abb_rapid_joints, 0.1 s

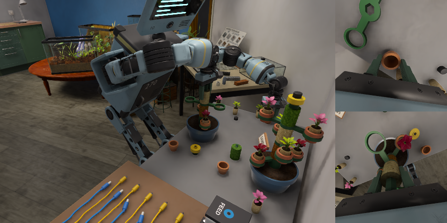R joints 146 14 -100 107 111 -80 -79, 411 -2 939, 0 0 -100, -21 -98 0, 43. L joints 120 28 -113 47 -75 71 -47, 671 329 742, 0 0 -100, -89 -45 0, 48. Torso joints 331. Base. Camera 800 -826 1373, -52 69 -50, 81 59 -2
T_ROB_R: MoveAbsJ [145.8,14.3,-100.2,107.4,111.2,-79.6,-78.7], vmax, fine, tool0;
T_ROB_R: g_MoveTo 42.7;
T_ROB_L: MoveAbsJ [119.9,28.1,-112.8,46.9,-74.9,71.4,-46.7], vmax, fine, tool0;
T_ROB_L: g_MoveTo 48.2;
Set_torso [331.2];
Set_base [0.0,0.0,0.0];

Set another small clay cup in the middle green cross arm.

T_ROB_R: MoveAbsJ [144.9,14.1,-100.9,107.6,110.3,-78.9,-78.5], vmax, fine, tool0;
T_ROB_R: g_MoveTo 27.9;
T_ROB_L: MoveAbsJ [119.8,27.8,-112.7,46.2,-74.7,71.6,-47.0], vmax, fine, tool0;
T_ROB_L: g_MoveTo 45.4;
Set_base [0.0,0.2,0.0];
